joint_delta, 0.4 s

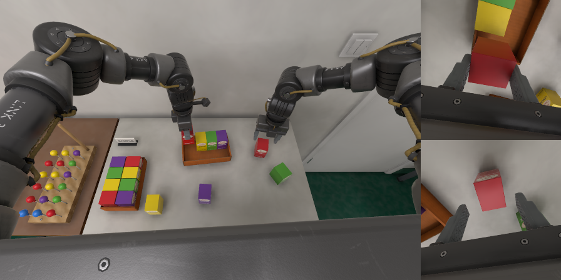R joints 86 28 -123 90 -55 -3 -14, 522 -258 118, 0 0 -100, -25 -97 0, 73. L joints 89 2 -121 74 -59 7 -101, 556 66 156, 0 0 -100, -100 -8 0, 57. Torso joints 894. Base. Head -3 58. Camera 119 -4 775, 53 -3 -85, -6 -100 0

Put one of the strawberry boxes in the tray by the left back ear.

R461486494455526493476500 L473487485459516504476498 B500500500 E500499
